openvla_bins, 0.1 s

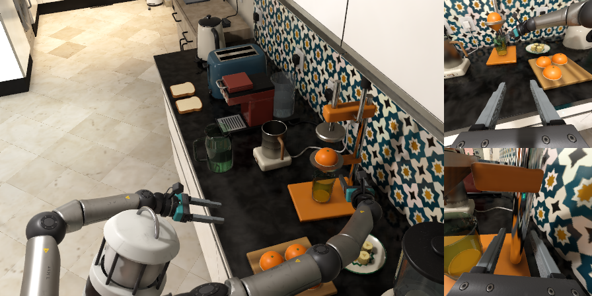R 432 100 1389, 6 -36 93, 100 -1 -6, 50. L -11 195 1246, 93 19 33, 14 63 -76, 50. Camera 1060, -5 -77 -64

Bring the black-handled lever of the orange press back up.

127 131 120 128 128 128 158 128 128 128 128 128 128 160
